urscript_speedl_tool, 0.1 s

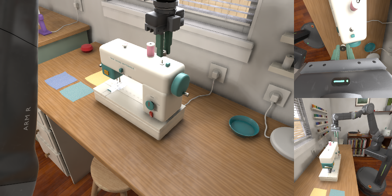R 51 306 612, 0 100 0, 76 0 64, 19. Camera 674, 0 63 78, 100 0 0

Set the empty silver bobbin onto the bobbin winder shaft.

speedl(in_tool([0.096, 0.095, 0.026, 0.05, -0.06, -0.32]), a=5)
rq_move(235)
